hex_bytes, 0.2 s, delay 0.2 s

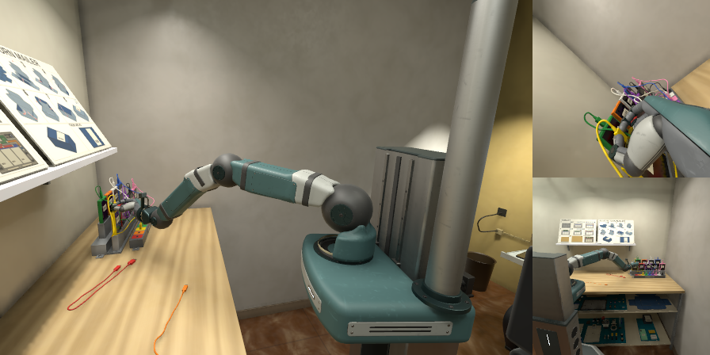R -584 325 959, -99 -1 -15, -15 1 99, 0, tips 19 36 106, 20 57 107, 6 45 63. Base. Camera 501, 1 20 98, 100 -3 0

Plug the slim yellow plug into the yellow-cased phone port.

7FE7FE80B800800800FFF800800800800800800800800800800800800
